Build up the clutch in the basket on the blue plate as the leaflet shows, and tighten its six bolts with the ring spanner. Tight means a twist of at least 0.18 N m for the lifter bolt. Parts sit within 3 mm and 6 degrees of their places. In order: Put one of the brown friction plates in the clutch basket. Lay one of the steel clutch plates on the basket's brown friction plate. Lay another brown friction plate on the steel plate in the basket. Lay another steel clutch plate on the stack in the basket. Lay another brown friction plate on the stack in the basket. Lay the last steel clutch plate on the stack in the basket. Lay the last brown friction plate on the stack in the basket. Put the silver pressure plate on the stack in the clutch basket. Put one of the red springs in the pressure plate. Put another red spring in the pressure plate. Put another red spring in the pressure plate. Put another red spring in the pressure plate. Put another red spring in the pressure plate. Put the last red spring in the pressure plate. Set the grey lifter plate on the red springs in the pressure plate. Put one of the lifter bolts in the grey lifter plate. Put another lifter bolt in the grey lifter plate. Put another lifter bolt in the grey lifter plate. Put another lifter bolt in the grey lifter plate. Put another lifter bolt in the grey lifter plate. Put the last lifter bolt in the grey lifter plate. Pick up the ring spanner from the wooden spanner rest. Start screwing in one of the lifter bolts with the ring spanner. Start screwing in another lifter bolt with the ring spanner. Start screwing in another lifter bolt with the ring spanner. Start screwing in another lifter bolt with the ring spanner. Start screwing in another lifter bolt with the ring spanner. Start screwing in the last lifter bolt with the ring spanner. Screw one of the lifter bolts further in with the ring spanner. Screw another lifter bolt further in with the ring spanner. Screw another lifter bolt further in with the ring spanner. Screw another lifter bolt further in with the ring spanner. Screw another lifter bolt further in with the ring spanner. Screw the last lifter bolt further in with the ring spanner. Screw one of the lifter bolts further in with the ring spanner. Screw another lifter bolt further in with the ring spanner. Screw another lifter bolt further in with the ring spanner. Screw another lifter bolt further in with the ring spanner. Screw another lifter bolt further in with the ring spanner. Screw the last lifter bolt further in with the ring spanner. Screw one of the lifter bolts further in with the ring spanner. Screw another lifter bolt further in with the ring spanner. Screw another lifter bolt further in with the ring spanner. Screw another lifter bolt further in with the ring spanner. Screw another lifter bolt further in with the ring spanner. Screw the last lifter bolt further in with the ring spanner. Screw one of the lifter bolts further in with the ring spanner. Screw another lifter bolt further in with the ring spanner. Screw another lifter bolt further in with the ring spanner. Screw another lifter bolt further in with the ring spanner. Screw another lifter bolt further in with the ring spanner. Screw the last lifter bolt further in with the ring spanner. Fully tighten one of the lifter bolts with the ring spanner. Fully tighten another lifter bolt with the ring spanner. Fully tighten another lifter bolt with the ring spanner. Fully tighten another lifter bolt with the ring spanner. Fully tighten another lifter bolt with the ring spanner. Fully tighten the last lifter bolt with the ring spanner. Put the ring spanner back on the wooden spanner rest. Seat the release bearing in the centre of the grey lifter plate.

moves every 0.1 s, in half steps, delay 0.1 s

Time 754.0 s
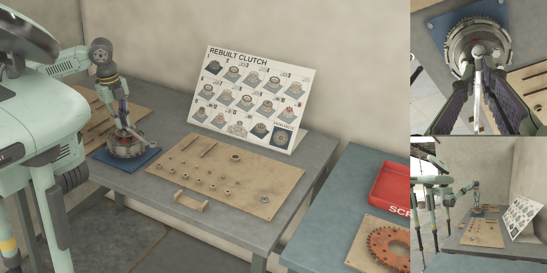C532 R441681560517598499580486558010e349651540

R473500500501616502500e501480493
R473500505503616501500e506472495
R477500512503618501500e513468500
R479500515503618501500e517472507
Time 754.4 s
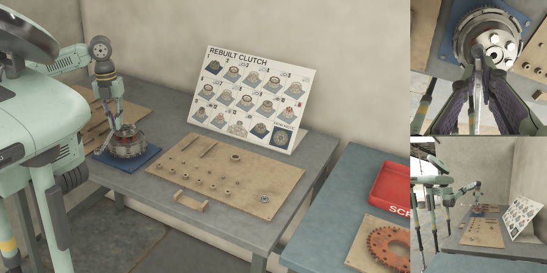C532 R436681560511598486597486481010e349650539

R481500521503618501500e524472512
R488500524502618499500e526468511
R493498526502616499500e527470513
R499498528502618499500e529476517
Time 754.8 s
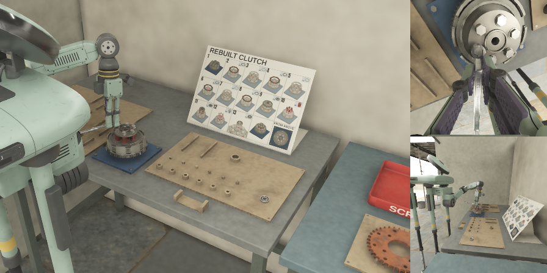C532 R433681563497598482551486415010e352645541

R505500527504618498500e527484518
R509500527503616496500e523486515
R515500524501618497500e523494518
R517498520501616497500e519490511
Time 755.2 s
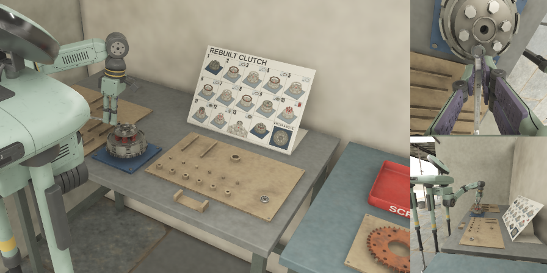C532 R432681568486598490471486405010e358641545

R522498516501616497500e514496509
R523498513501616497500e509496504
R524498508499618498500e505504506
R527498504499618498500e499504503
